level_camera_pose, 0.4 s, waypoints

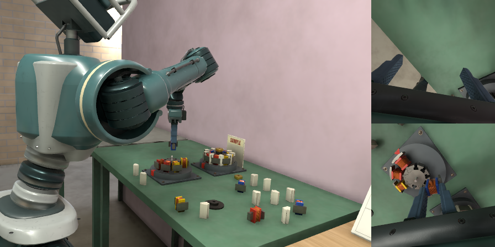R -34 251 1167, 1 100 1, -10 -1 99, 23. L -252 255 1327, 0 100 0, 97 -1 -25, 110. Base. Camera 1206, 1 16 99, 100 -5 0
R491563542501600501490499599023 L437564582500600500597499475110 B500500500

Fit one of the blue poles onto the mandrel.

R490569544501600501496499600000
